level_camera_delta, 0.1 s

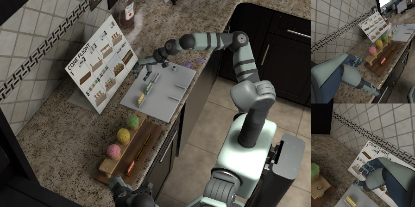R -43 1262 1116, -24 90 -37, -95 -13 28, 26, tips 12 20 104, 18 58 105, 3 59 105, -10 59 102. L -78 1247 577, 29 91 29, 71 0 -70, 81, tips 13 10 103, 18 -89 104, 3 -90 105, -11 -90 102. Base. Camera 1506, 2 79 61, 100 -2 0

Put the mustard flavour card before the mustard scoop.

R504536529500500500501t500500500i500500500m500499500r500500500 L500500500500500500500 B500500500
